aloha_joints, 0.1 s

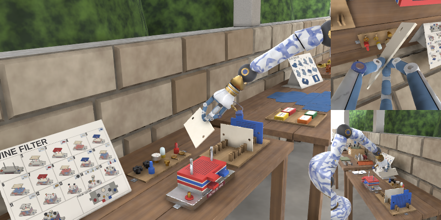R joints -16 18 5 105 21 17 -58, 605 233 219, 57 35 -75, 31 75 58, 0, tips 0 -9 147, 5 5 146, -6 5 145. Torso joints 481. Base. Camera -88 1308 630, 62 -73 -28, -77 -64 -5
[-0.280, 0.307, 0.082, 1.836, 0.364, 0.303, -1.010, 0.00, 0.000, -0.009, 0.147, 0.005, 0.005, 0.146, -0.006, 0.005, 0.145, 0.481, 0.000, 0.000, 0.000]

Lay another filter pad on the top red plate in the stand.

[-0.486, 0.270, 0.000, 1.997, 0.449, -0.047, -0.858, 0.05, 0.000, 0.009, 0.136, -0.011, -0.009, 0.133, 0.009, -0.008, 0.134, 0.481, 0.000, 0.000, 0.000]
